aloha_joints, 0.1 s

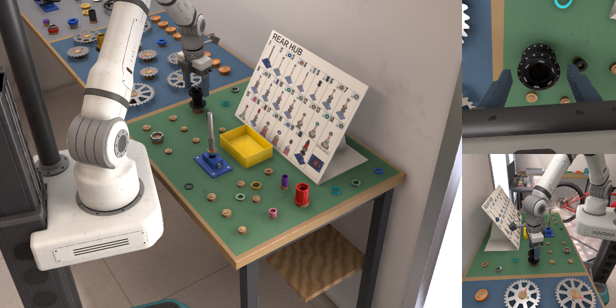R joints -57 42 95 0 42 25, 378 479 85, 0 0 -100, 53 -85 1, 73. Torso joints 536. Camera 106 -1068 1023, 19 77 -61, 97 -26 -3
[-0.987, 0.739, 1.663, -0.008, 0.740, 0.434, 0.66, 0.536]

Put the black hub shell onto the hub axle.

[-0.987, 0.749, 1.664, -0.008, 0.728, 0.433, 0.66, 0.536]
